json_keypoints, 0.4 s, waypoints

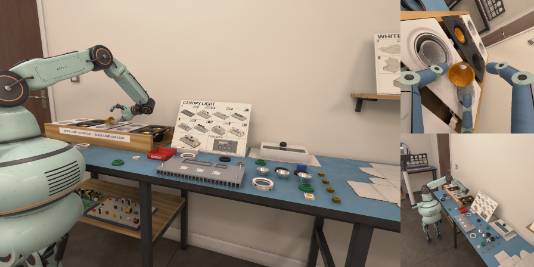R 15 -584 948, 94 -2 -34, 15 -87 47, 71, tips 0 -44 146, 38 22 146, -38 22 146. Base. Camera -854 478 1150, 28 -93 -22, -96 -29 3
{"arm": {"points": [-97.8, -581.7, 988.0, 8.4, -544.3, 926.3, 21.9, -624.0, 969.1], "thumb": [0.0, -43.8, 146.2], "index": [37.9, 21.7, 146.4], "middle": [-37.8, 21.8, 146.1]}, "base": [0.0, 0.0, 0.000]}

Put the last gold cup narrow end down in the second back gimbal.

{"arm": {"points": [-78.1, -579.8, 969.2, 29.3, -547.9, 909.4, 40.4, -620.7, 948.4], "thumb": [0.0, -37.8, 146.2], "index": [32.9, 18.7, 146.4], "middle": [-32.8, 18.8, 146.1]}, "base": [-0.1, 0.0, 0.000]}
